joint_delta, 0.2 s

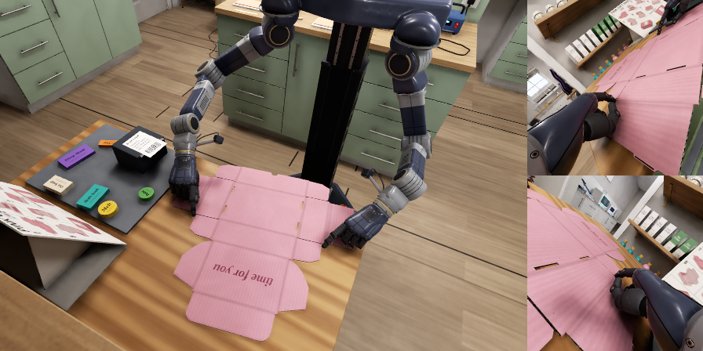R joints 60 53 -83 77 76 -33 -29, 616 -234 845, 30 18 -94, 81 46 35, 0, tips 33 79 95, 28 112 121, 6 40 64, -10 38 59, -22 37 55. L joints 71 27 -68 94 56 -53 -35, 543 222 845, 30 -17 -94, -81 47 -35, 0, tips 32 -78 94, 29 -111 121, 5 -40 64, -10 -38 58, -22 -38 54. Torso joints 565. Base. Camera 1065 196 1609, -62 -27 -73, -44 90 4

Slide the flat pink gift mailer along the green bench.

R561489462563473494524500t500500500i501497501m500500500r500499500l501500501 L504503501498506496495500t501500500i500501501m500500501r500500500l500500500 B500500500
